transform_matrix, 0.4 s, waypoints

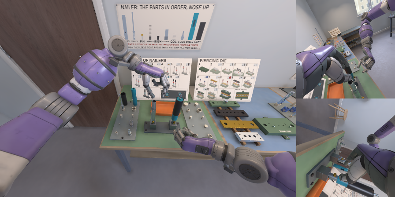R 434 -89 885, 87 37 -34, -39 92 0, 18, tips 15 24 124, 15 70 126, 6 44 74, -10 40 66. L 490 30 1037, -23 -27 -93, -12 96 -25, 24, tips 15 -27 125, 23 -66 126, 6 -66 125, -10 -40 66. Base. Head 10 42. Camera 177 14 1295, 73 13 -67, 17 -99 0
right matrix: -0.308 -0.393 0.866 0.434 -0.136 0.920 0.369 -0.089 -0.941 -0.005 -0.337 0.885; gripper: 0.018; thumb: 0.015 0.024 0.124; index: 0.015 0.070 0.126; middle: 0.006 0.044 0.074; ring: -0.010 0.040 0.066
left matrix: -0.966 -0.123 -0.229 0.490 -0.058 0.961 -0.272 0.030 0.253 -0.250 -0.935 1.037; gripper: 0.024; thumb: 0.015 -0.027 0.125; index: 0.023 -0.066 0.126; middle: 0.006 -0.066 0.125; ring: -0.010 -0.040 0.066
base: 0.000 0.000 0.000
head: 0.173 0.733

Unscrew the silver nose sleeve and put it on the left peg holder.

right matrix: -0.308 -0.393 0.866 0.434 -0.136 0.919 0.369 -0.089 -0.941 -0.004 -0.337 0.885; index: 0.015 0.069 0.126
left matrix: -0.983 0.180 -0.015 0.492 0.181 0.983 -0.012 0.038 0.013 -0.015 -1.000 1.029; thumb: 0.015 -0.027 0.124; middle: 0.006 -0.067 0.125
